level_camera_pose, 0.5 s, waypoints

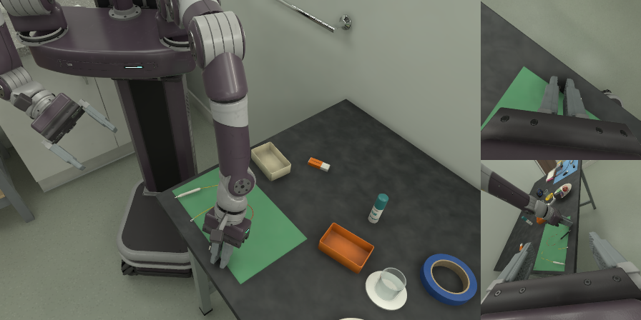R -312 558 559, 80 42 -44, -59 39 -71, 94. L -46 788 415, -18 92 -34, -88 0 48, 14. Camera 806, 0 73 68, 100 0 0
R422639390580542456441539429094 L488697354482592466412500548014

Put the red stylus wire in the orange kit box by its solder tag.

R422639390580542456441538429094 L488698354482592466412501548014
